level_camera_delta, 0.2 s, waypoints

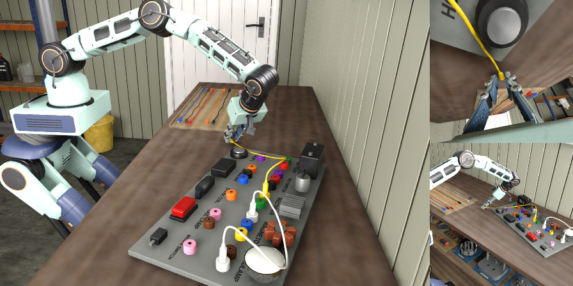R 58 418 999, -22 78 58, -94 0 -35, 19. Base. Camera 446, 0 40 91, 100 0 0

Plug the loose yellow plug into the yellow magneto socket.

R500500500500500500481 B500500500
